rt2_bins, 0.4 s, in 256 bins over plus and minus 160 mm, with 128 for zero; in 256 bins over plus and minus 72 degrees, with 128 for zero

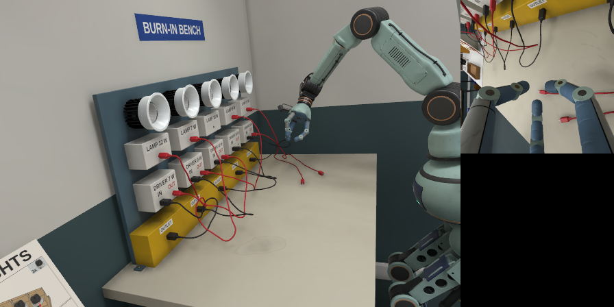R 497 -53 965, 26 67 -70, -34 -61 -71, 29, tips 0 -23 146, 19 11 146, -20 11 146. Base. Camera 174 1262 1298, 40 -88 -27, -92 -38 -13

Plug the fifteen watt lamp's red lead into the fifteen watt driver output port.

0 101 154 77 123 121 176 204 128 128 128 128 128 128 128 128 128 128 128 128
